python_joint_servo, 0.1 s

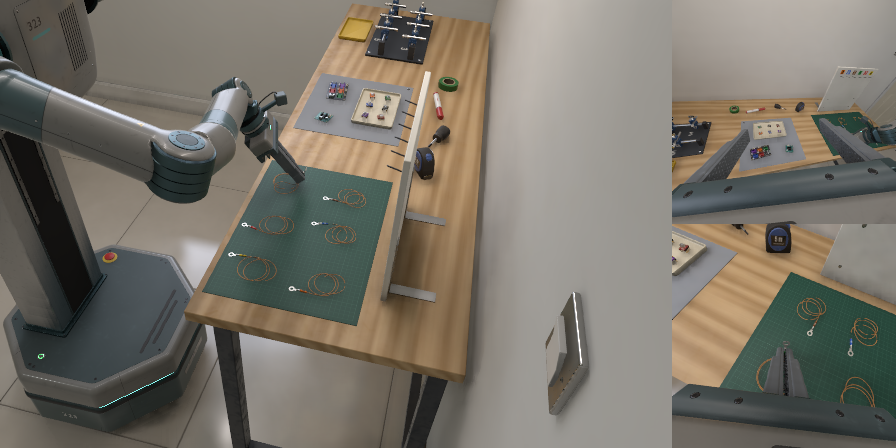R joints 78 7 -102 106 -141 79 91, 597 109 32, 54 15 -83, 28 -96 1, 3. L joints -24 65 76 121 -79 85 13, 427 560 408, 81 -29 -51, -18 -95 27, 128. Torso joints 697. Base. Camera 858 -934 887, -11 72 -69, 98 20 5
right.servo_j([1.353, 0.128, -1.784, 1.844, -2.453, 1.386, 1.591])
right.gripper.move(0.003)
left.servo_j([-0.418, 1.132, 1.335, 2.121, -1.383, 1.475, 0.228])
left.gripper.move(0.128)
torso.move(0.697)
base.move(0.000, 0.000, 0.000)

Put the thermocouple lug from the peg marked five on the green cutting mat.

right.servo_j([1.337, 0.123, -1.786, 1.793, -2.449, 1.350, 1.564])
right.gripper.move(0.000)
